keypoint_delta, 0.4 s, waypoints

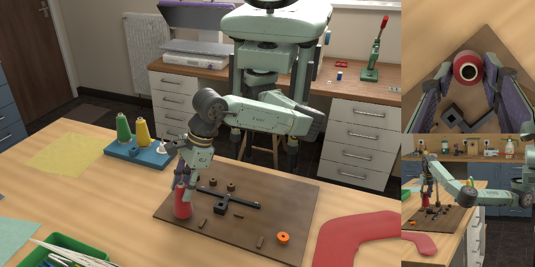R -65 574 639, -31 94 -13, -40 -1 91, 39. Base. Camera 1576, -2 53 85, 100 3 0

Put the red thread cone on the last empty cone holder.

R485423500487500533517501464 B500500500
